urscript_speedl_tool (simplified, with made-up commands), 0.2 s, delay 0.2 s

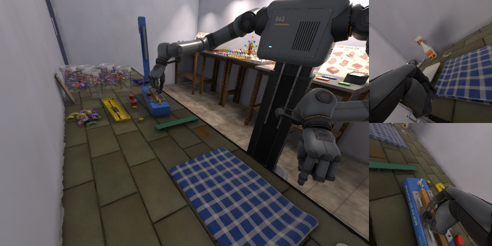R -129 314 892, 2 100 2, -48 3 -88, 7, tips 16 29 123, 25 61 124, 6 45 64, -14 43 56. L 318 323 293, -10 94 -32, 31 34 89, 0, tips 24 -44 81, 24 -47 124, 6 -44 75, -13 -41 67. Base. Camera 395, 2 50 87, 100 -4 0

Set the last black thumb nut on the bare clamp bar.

right: speedl(in_tool([-0.001, 0.001, 0.016, 0.00, 0.00, 0.00]), a=5)
right: rq_move(255)
right: set_thumb([0.000, 0.000, 0.000])
right: set_index([0.000, 0.000, 0.000])
right: set_middle([0.000, 0.000, 0.000])
right: set_ring([0.000, 0.000, 0.000])
left: speedl(in_tool([0.000, 0.000, 0.000, 0.00, 0.00, 0.00]), a=5)
left: rq_move(255)
left: set_thumb([0.000, 0.000, 0.000])
left: set_index([0.000, 0.000, 0.000])
left: set_middle([0.000, 0.000, 0.000])
left: set_ring([0.000, 0.000, 0.000])
set_base([0.000, 0.000, 0.00])
